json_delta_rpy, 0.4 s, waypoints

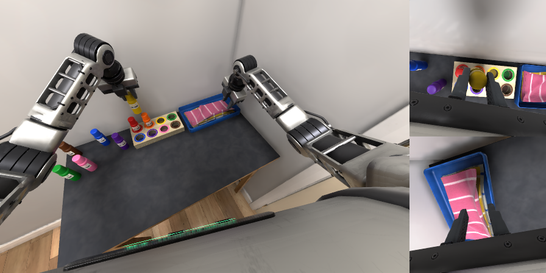R 580 -223 875, 28 7 -96, -93 -24 -29, 36. L 595 182 968, 39 6 -92, 14 -99 0, 29. Base. Head -12 55. Camera 111 -15 1314, 56 -12 -82, -21 -98 0

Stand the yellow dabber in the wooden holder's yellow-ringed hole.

{"right": {"position": {"x": -0.1, "y": -0.1, "z": -0.1}}, "left": {"position": {"x": 11.7, "y": -67.0, "z": -13.3}, "rotation": {"roll": -0.1, "pitch": -0.1, "yaw": 0.0}, "grip": 0.22}, "head": {"pan": -0.1, "tilt": 0.0}}
